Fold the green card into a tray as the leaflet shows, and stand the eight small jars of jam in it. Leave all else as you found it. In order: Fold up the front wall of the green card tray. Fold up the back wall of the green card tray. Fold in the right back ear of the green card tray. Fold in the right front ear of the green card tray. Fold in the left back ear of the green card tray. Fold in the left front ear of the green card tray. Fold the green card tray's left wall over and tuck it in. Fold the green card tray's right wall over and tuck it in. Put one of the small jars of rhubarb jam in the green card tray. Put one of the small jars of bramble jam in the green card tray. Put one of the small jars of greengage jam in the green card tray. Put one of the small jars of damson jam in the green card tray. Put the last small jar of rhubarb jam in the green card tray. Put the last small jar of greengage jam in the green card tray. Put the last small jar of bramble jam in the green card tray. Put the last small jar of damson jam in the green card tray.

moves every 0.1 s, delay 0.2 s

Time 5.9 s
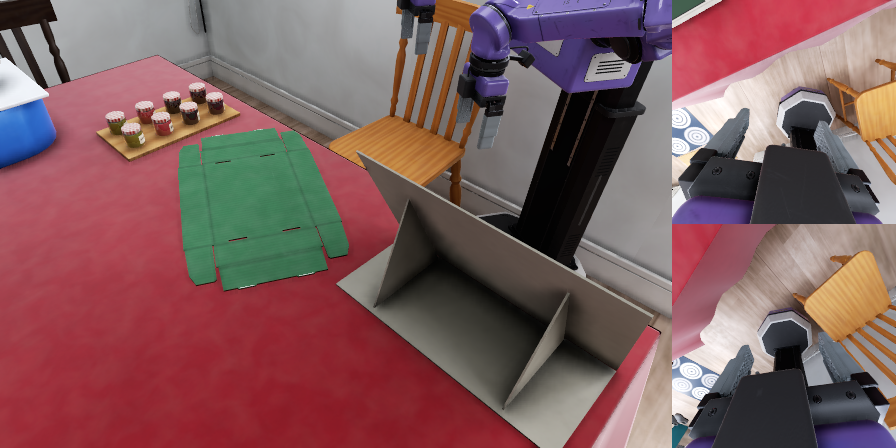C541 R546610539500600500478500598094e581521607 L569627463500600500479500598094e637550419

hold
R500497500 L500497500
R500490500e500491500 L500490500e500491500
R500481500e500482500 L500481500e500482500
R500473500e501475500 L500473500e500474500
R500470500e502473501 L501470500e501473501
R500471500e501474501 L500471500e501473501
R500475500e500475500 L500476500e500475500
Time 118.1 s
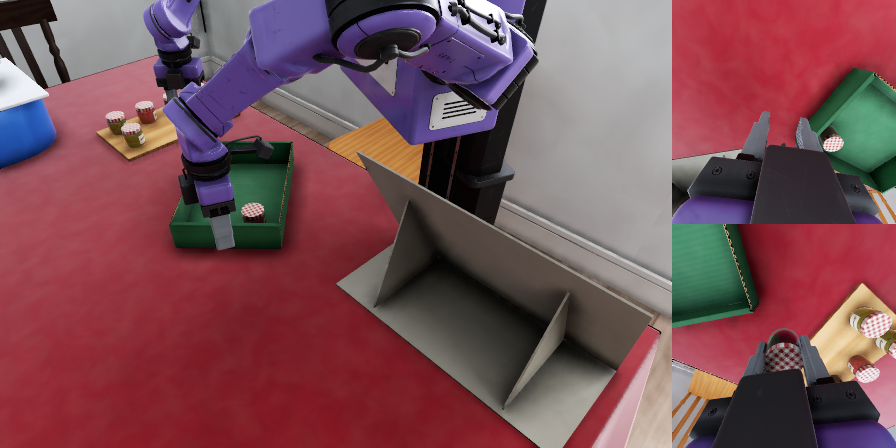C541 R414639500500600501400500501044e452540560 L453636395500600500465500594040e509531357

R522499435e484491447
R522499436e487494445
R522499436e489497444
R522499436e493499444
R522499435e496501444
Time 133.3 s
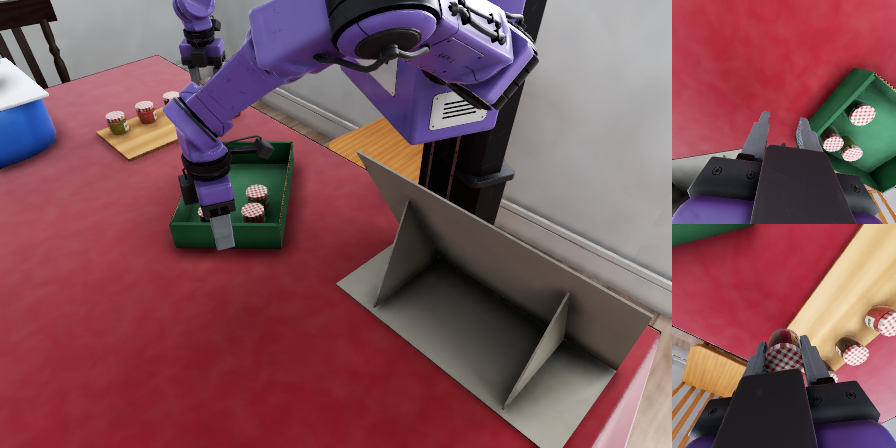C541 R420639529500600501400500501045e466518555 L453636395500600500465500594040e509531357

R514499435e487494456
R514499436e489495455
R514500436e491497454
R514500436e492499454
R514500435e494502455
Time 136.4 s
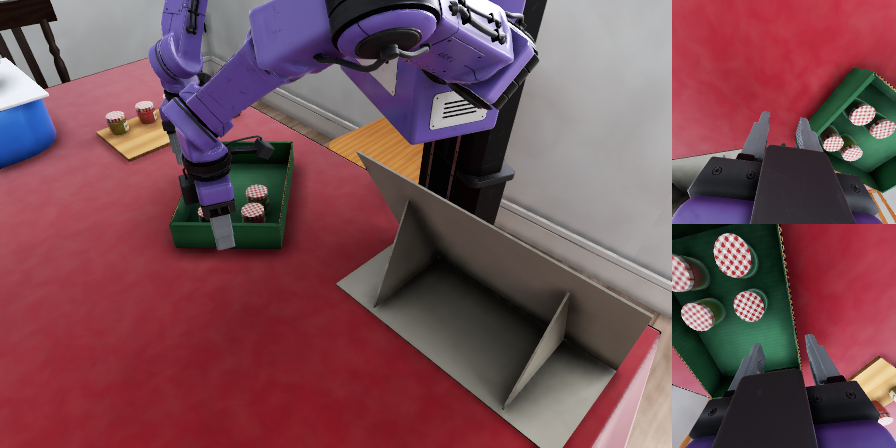C541 R426642462500600500400500501060e452521507 L453636395500600500465500594040e509531357

R462499554e493511544
R462499554
R461499554
R462500554
R462500554
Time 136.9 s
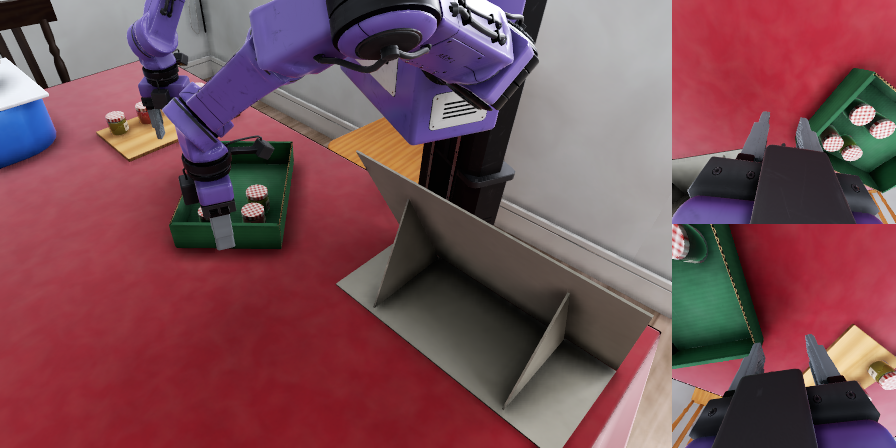C541 R408641487500600500400500501060e448525528 L453636395500600500465500594040e509531357

R462499554
R462499554
R461499554
R462499554
R463499553e496525519
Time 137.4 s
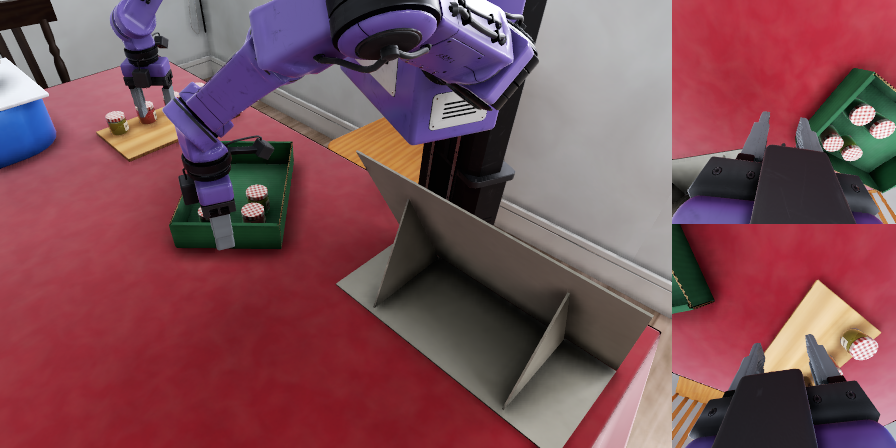C541 R391641511500600500400500501060e447532542 L453636395500600500465500594040e509531357

R466499548
R471499540
R482500525
R492500511
hold
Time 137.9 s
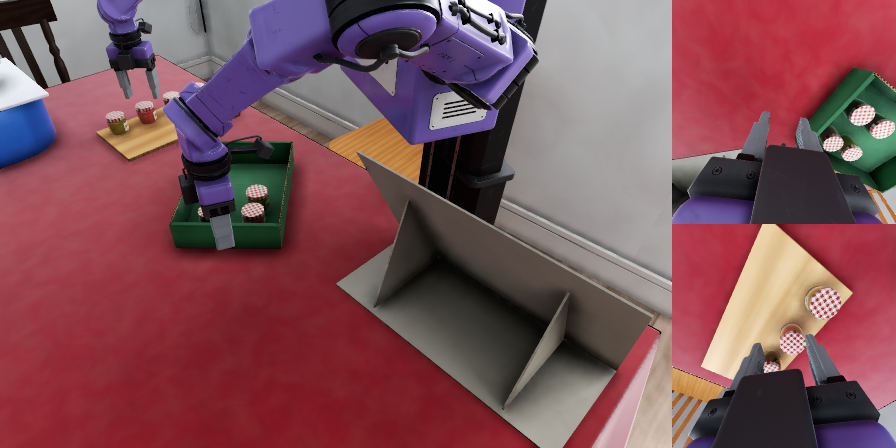C541 R375641534501600500400501501060e445543550 L453636395500600500465500594040e509531357

hold
hold
R499512500
R499524501
R500534501
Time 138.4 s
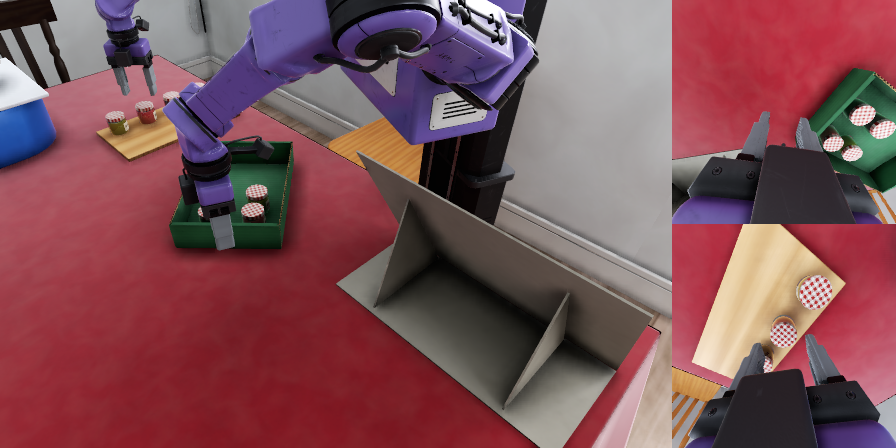C541 R373641536500600500400500501060e445544550 L453636395500600500465500594040e509531357

R500535501
R500531500
R500525500
R500515500
hold
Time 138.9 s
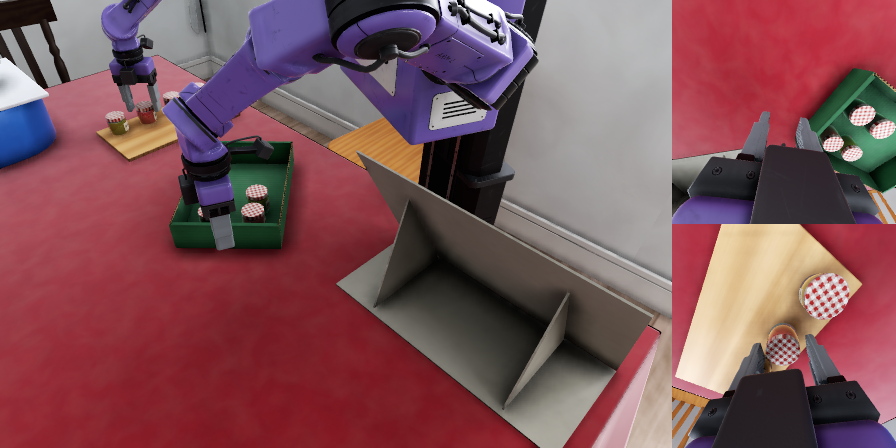C541 R373652537501600500400501501060e442552547 L453636395500600500465500594040e509531357

hold
R500500500500500500460
R500500500500500500460
R500500500500500500460
R500500500500500500490
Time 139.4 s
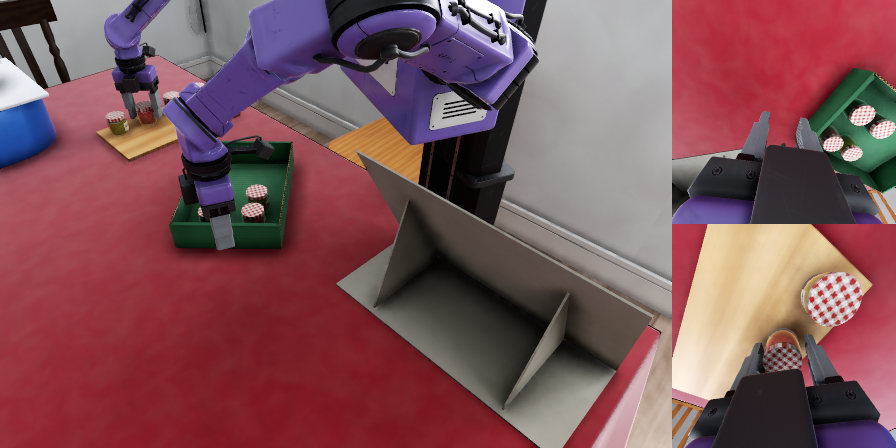C541 R373657537500600500400500501045e441554546 L453636395500600500465500594040e509531357

R500500500500500500490
R500500500500500500490
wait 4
R500479499
R502460498
R511448490
R524452480e519459511
R537467468e520461508
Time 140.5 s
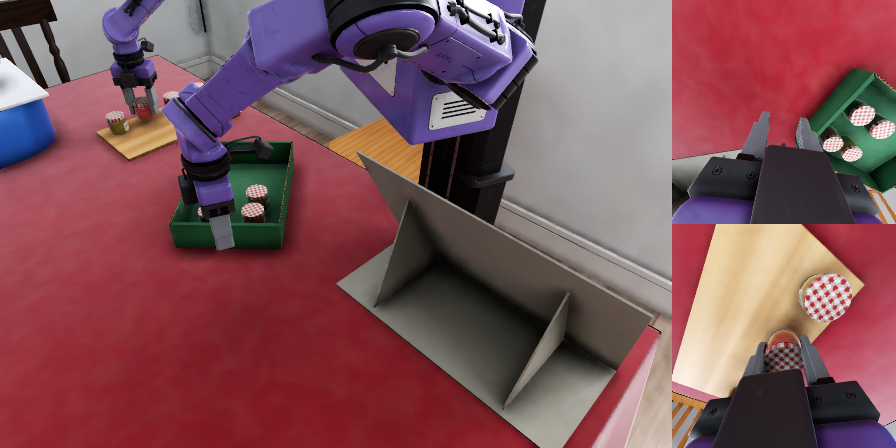C541 R373652536500600500400500501044e442550548 L453636395500600500465500594040e509531357

R546484461
R550495457
R552499455
R552499454
R553499454
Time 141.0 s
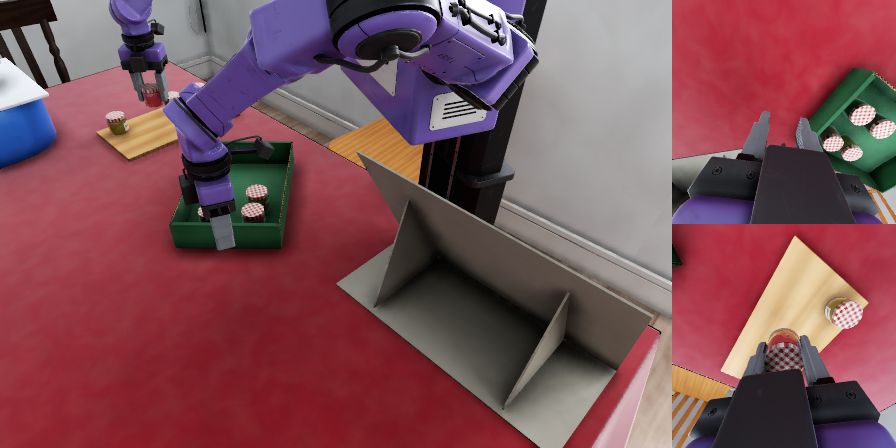C541 R388639523499600501400499501044e450533550 L453636395500600500465500594040e509531357

R553499454
R553499455e507478474
R553499455
R553499455
R552500455
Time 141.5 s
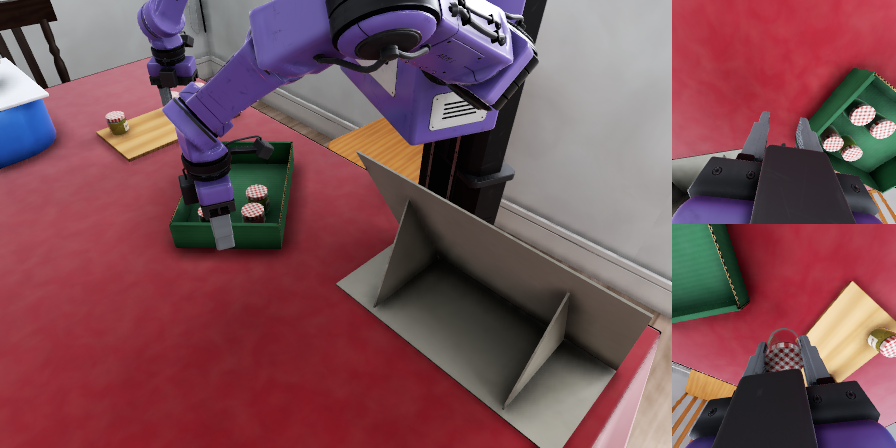C541 R411639503500600501400500501044e454521539 L453636395500600500465500594040e509531357

R552500454
R552500454
R553499455
R553499455
R552501456
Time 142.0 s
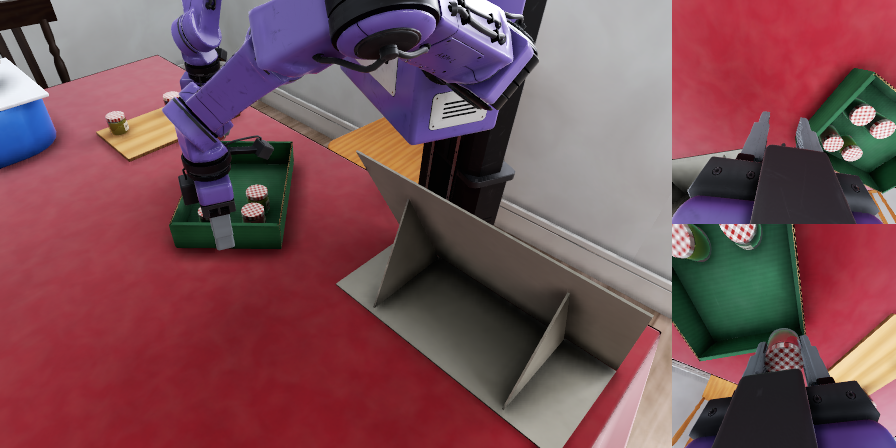C541 R434639483500600501400500501044e458513521 L453636395500600500465500594040e509531357

R547512459
R541526465
R527539477
R513546488
R504542496
